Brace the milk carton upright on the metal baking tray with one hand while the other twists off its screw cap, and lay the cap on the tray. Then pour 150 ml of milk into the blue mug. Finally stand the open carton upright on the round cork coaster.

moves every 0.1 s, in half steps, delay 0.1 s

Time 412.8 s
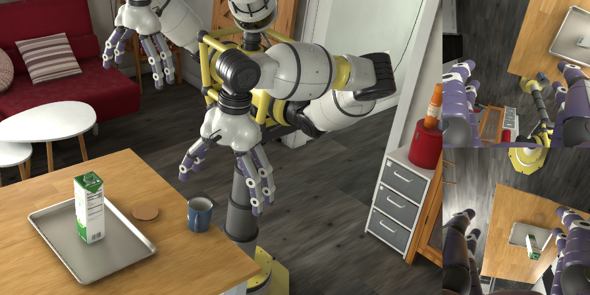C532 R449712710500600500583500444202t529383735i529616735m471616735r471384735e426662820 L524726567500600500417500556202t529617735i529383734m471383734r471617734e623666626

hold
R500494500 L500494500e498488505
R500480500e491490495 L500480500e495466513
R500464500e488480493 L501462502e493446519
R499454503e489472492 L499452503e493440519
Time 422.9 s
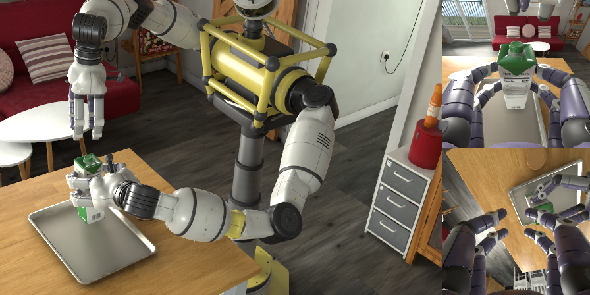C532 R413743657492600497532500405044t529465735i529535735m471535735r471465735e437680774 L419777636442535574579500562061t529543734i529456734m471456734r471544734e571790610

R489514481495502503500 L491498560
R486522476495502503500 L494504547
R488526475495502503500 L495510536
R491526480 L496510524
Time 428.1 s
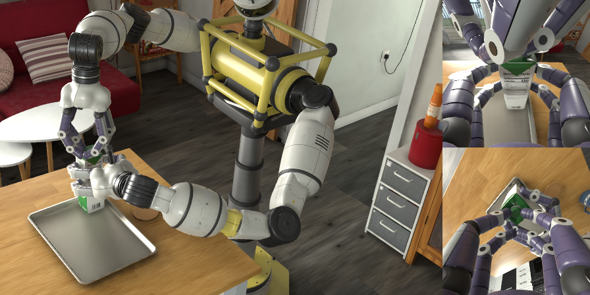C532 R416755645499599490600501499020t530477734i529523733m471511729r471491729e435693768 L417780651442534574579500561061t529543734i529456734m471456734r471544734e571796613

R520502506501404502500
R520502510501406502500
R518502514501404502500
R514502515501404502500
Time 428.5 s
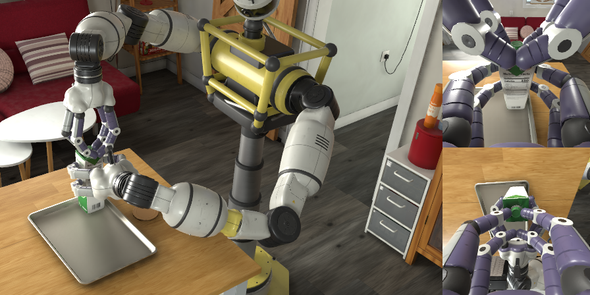C532 R421755647504600491574503567020t530477734i529523733m471511729r471491729e433695769 L417780651442534574579500561061t529543734i529456734m471456734r471544734e571796613

R510502517503406501500
R508502521503404501500
R504502522501404502500
R500502522501404502500
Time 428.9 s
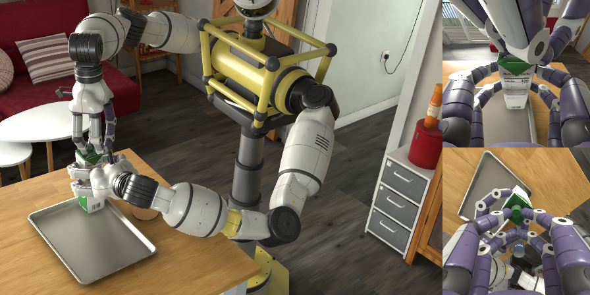C532 R423755651507600496511503599020t530478734i529524733m471511729r471491729e433697768 L417780651442534574579500561061t529543734i529456734m471456734r471544734e571796613

R495500522502404504500
R492502520504406503500
R488502517504410503500i501471488m500485493r500515493
R485500516503408501500i501471488
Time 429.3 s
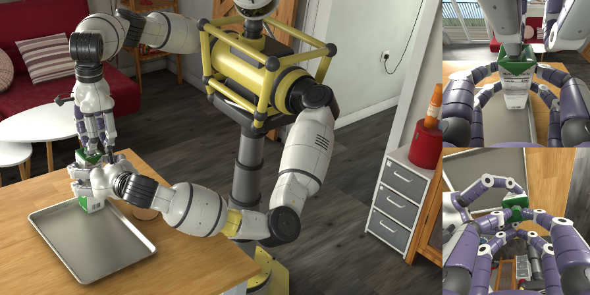C532 R422755656506600502443502582020t530478734i529524734m471511729r471491729e432698768 L417780651442534574579500561061t529543734i529456734m471456734r471544734e571796613

R482500513501408502500i501471488
R481502511502408504500i501471488
R479500508502408504500i501471488
R479500503502408504500i501471488
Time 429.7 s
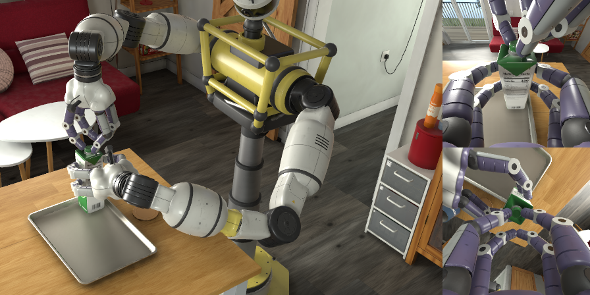C532 R418755659502600505403500526020t530478734i529524734m471511729r471491729e431699768 L417780651442534574579500561061t529543734i529456734m471456734r471544734e571796613

R478500500502408504500i501470488
R478500495503408505500i501470488
R479500492503408505500i501470487 L500500500
R481500489502414504500i501471487
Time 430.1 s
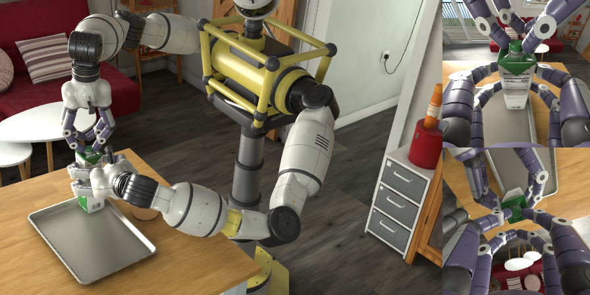C532 R413755658496600505409499458020t530478734i529524734m471511729r471491729e432699768 L417780651442534574579500561061t529543734i529456734m471456734r471544734e571796613

R484500490502428504500i501471487
R491498491500452504500i501471488
R497494495499480503500i501471487
R498488501i501471487
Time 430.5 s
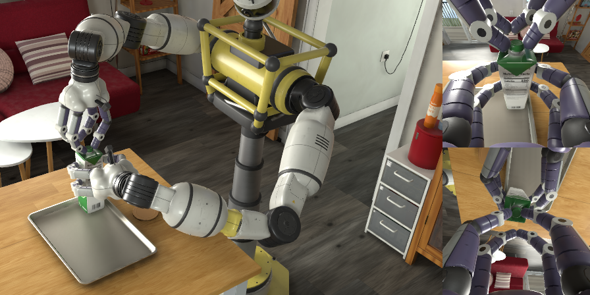C532 R411755656493600503438498421020t530478734i529524734m471511729r471491729e432699767 L417780651442534574579500561061t529543734i529456734m471456734r471544734e571796613

R498480501i502471487
R502476504i502471487
R507474510i502471487
R506482513501500502500i502471487
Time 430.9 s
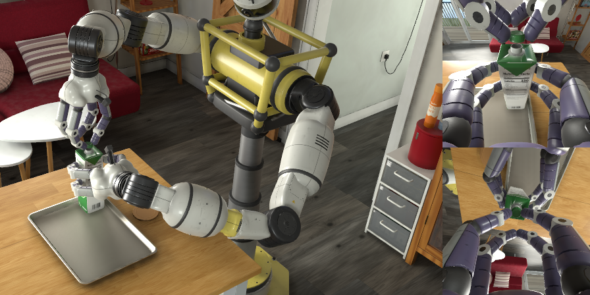C532 R411750657493600503438498422020t530478734i529524734m471511729r471491729e433698767 L417780651442534574579500561061t529543734i529456734m471456734r471544734e571796613

R502490508i502471487
Ri502471487
Ri502471487
Ri502471487
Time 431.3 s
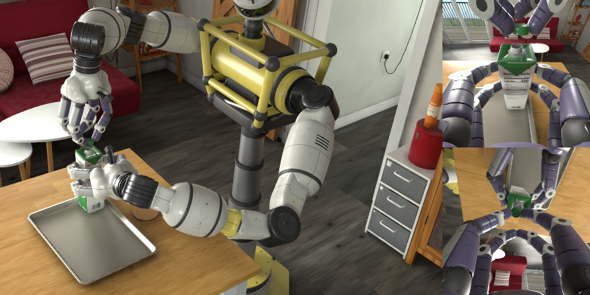C532 R411748658492600503438497422020t530478734i529524734m471511729r471491729e432696769 L417780651442534574579500561061t529543734i529456734m471456734r471544734e571796613

R495496504500504500500i502471487 L505492497
R487486515502512499500i502471487 L515474495
R481480520503518496500i502471487 L533452486499500498500
R483482519501518497500i502471487 L558436473495500498500
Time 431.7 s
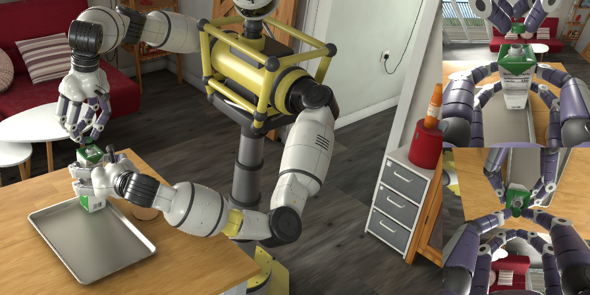C532 R409747660493600504433498425020t530478734i529524734m471511729r471491729e432695769 L419777650442534574579500561061t529543734i529456734m471456734r471544734e572796613

R489492510502514499500i502471487 L574438460491502495500
R494502501501510502500i502471487 L581448451489502492500t500480495i500530491m500530491r500471492
R501512488500510500500i502471487 L585454446489504490500
R506524480498510501500i502471487 L585460446489504490500
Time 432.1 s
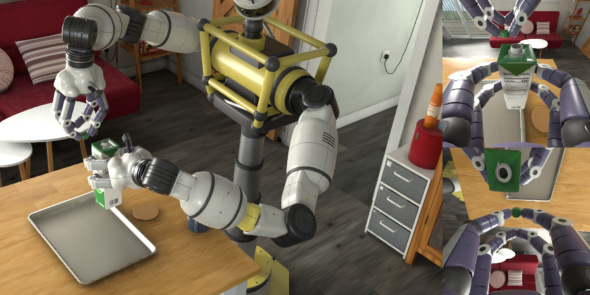C532 R407746661494600505426499432020t530478734i529524734m471511729r471491729e432695769 L434766642444542571579501562061t529543734i529456734m471456734r471544734e582788606

R511536468495510503500i502471487 L585456446487504491500
R518544458494508505500i502471487 L583460445486504489500e543442473
R520552453493510503500i502471487 L582460448486504489500
R522564443491512504500i502471487 L587458445485504487500
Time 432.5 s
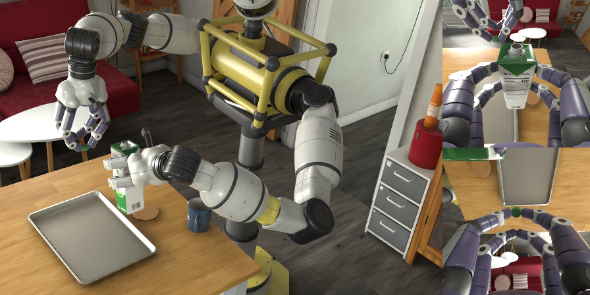C532 R410754654493600502421496438020t530478734i529524734m471511729r471491729e435698766 L452759630448552567579501561061t529543734i529456734m471456734r471544734e592778600

R517574448491512504500i502471487 L587466450485502487500
R511584464495508503500i502471487 L591476459485504487500
R507590481498504501500i502471487 L595488472482504484500
R503594492500500500500i502471487 L597504485481504483500
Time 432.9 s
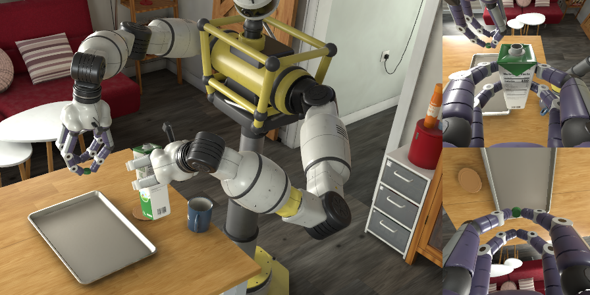C532 R413770645492600499417493445020t530478734i529524734m471511729r471491729e438707760 L472754620453563561580501560061t529543734i529456734m471456734r471544734e603768596

R499594498502500499500i502471487 L601514494479504483500
R499586498503500496500i502471487 L601520499479504483500
R499580498503500496500i502471487 L601522499478504482500
R500572500504498498500i502471487 L599524499480504481500
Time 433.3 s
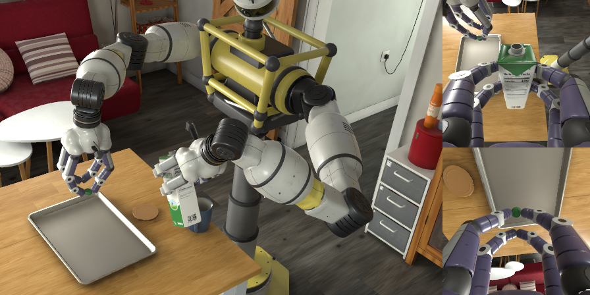C532 R413790644493600501416495445020t530478734i529524734m471511729r471491729e436717759 L493759619461577551581502559061t529543734i529456734m471456734r471544734e618763595

R500564500i502471487 L600524501480504481500
R502554499502500499500i502471487 L599526499477504480500e562470504
R500546500i502471487 L588532498474504477500e553466504
R500538500i502471487 L564538499473502475500e527460501
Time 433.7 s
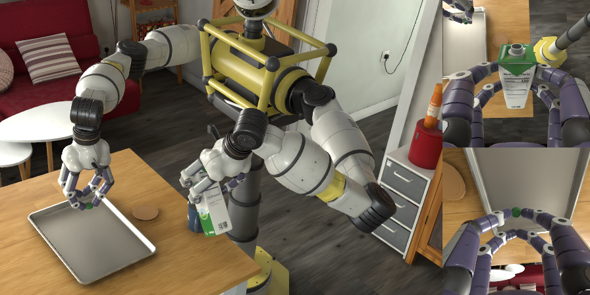C532 R413803644494600504417497445020t530478734i529524734m471511729r471491729e436725758 L515766618471588537582502558061t529543734i529456734m471456734r471544734e635758596

R498532501501500502500i502471487 L537542498473502475500e503466496
R498524501i502471487 L518546496473502475500e479472492
R500514500i502471487 L506542495474502477500e469478490
Ri502471487 L501532497476502483500e470476492
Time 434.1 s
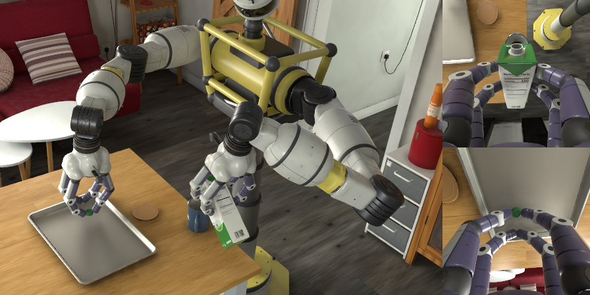C532 R413809644494600504417497445020t530478734i529524734m471511729r471491729e436728757 L522776617486597519582500557061t529543734i529456734m471456734r471544734e639751596

Ri502471487 L502522499481502487500e480474494
Ri502471487 L502516499484500490500e487480495
Ri502471487 L501510497490500494500e488488497
Ri502471487 Le495496498
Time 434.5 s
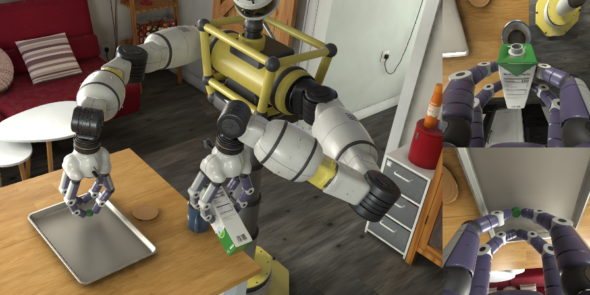C532 R413810644494600504417497445020t530478734i529524734m471511729r471491729e436729757 L523782616495600507582500557061t529543734i529456734m471456734r471544734e635746595

Ri502471487e500492500 L502496499
Ri502471487 L503496501496500497500
Ri502471487
R500500500499500498500i502471487
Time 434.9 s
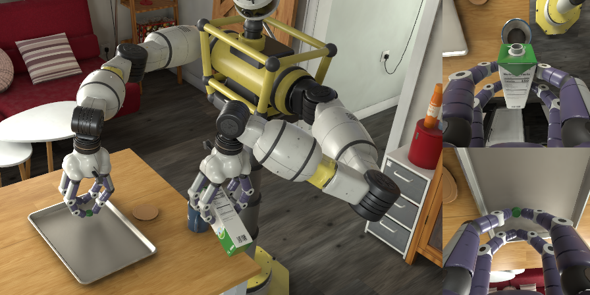C532 R413810644494600504417497445020t530478734i529524734m471511729r471491729e436728757 L523783616496600506583500556061t529543734i529456734m471456734r471544734e634746595

Ri502471487
Rt500516494i502476491m500488495r500512495
Rt500506498i501491497m500495498r500505498 L500496500494500496500
Rt500499500i500501500m500501500r500499500 L500498500491500495500e492486497
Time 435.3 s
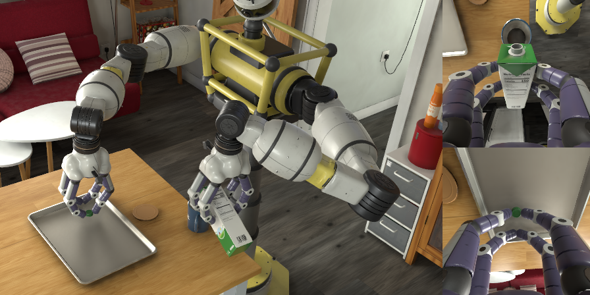C532 R413810644494600504417497445021t530477734i529524734m471511729r471490729e436728757 L523783616496600506583500556061t529543734i529456734m471456734r471544734e634746595

Rt500497500i500503500m500503500r500497500 L498500501490500494500
Rt500496500i500504500m500505500r500495500e500500500 L501502502489500490500e481482498
Rt500489500i500512500m500515503r500483503 L499504503486500489500
Ri500510500m500517504r500481504 L498502501485500492500e476480496
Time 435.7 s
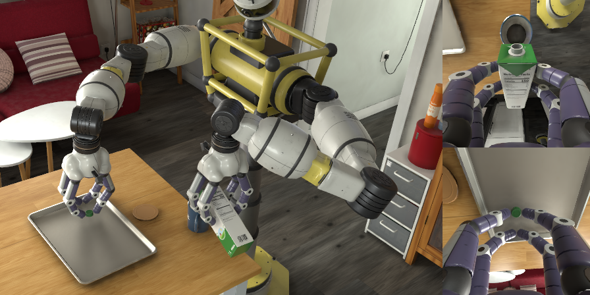C532 R413810644494600504417497445029t530473735i529528734m471515729r471486730e436728757 L524784615501600500582500557061t529543734i529456734m471456734r471544734e632743594

Rt500494500i500505501m500515504r500484504 L499502503487500491500
R500498500m500509502r500491502 L500500500488500493500e480480496
R500484500i500499500m500505501r500495501 L499502503489500492500
R499462503m500503501e500490500 L500498500490500494500e488480499
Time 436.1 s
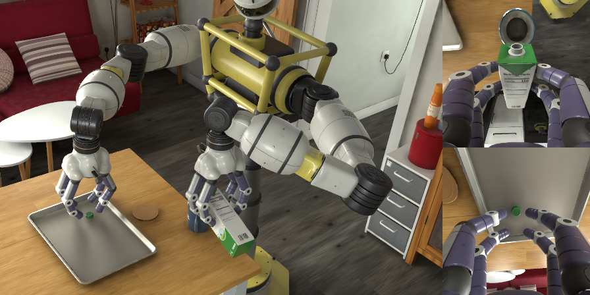C532 R413810644494600504417497445044t530465735i529535735m471532734r471468734e436728757 L524786615506599491582500557061t529543734i529456734m471456734r471544734e627740594

R500432504m500502501e504468503 L501498502493500494500
R496416511500502500500 L501496502494500496500t500478494i500531491m500531491r500468490e499484498
R491410522500508500500
R486416535500512500500
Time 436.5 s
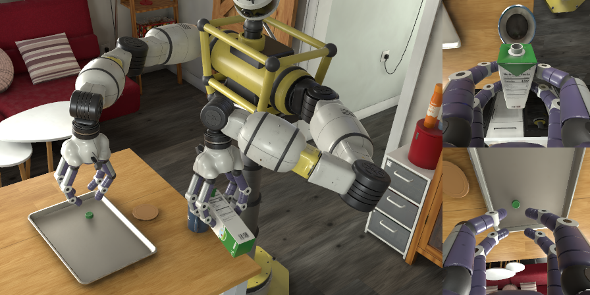C532 R413795645494600503416497446044t530465735i529535734m471534735r471466734e436721758 L524786615508599487582500557061t529543734i529456734m471456734r471544734e625736593

R482424546502514499500
R480432551501514497500
R483444548503512496500
R483456543503512496500
